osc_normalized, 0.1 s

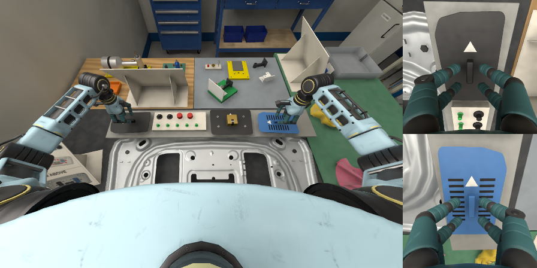R 477 -404 64, 0 0 -100, 100 -2 0, 28, tips 19 -22 131, 19 22 131, -19 22 131, -19 -22 131. L 483 378 62, 0 0 -100, 100 1 0, 29, tips 19 22 131, 19 -23 131, -19 -23 131, -19 23 131. Base. Head 0 64. Camera 116 0 634, 43 0 -90, 0 -100 0

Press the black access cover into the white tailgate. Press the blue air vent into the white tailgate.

[0.004, -0.004, -0.040, 0.000, 0.000, 0.000, 0.69, 0.000, 0.000, 0.000, 0.000, 0.000, 0.000, 0.000, 0.000, 0.000, 0.000, 0.000, 0.000, 0.000, 0.001, -0.035, 0.000, 0.000, 0.000, 0.69, 0.000, 0.000, 0.000, 0.000, 0.000, 0.000, 0.000, 0.000, 0.000, 0.000, 0.000, 0.000, 0.000, 0.000, 0.000, 0.000, 0.000]
